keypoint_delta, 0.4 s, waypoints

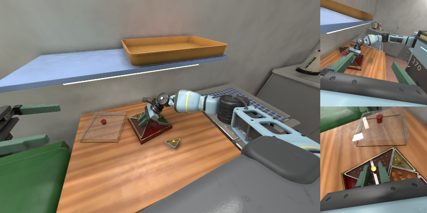R -120 494 430, -72 67 -20, -26 1 96, 26. L -278 201 178, 87 22 43, 45 -5 -89, 110. Base. Camera 543, 0 65 76, 100 0 0

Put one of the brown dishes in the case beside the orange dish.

R501490499501501502501500502 L500500500 B500500500
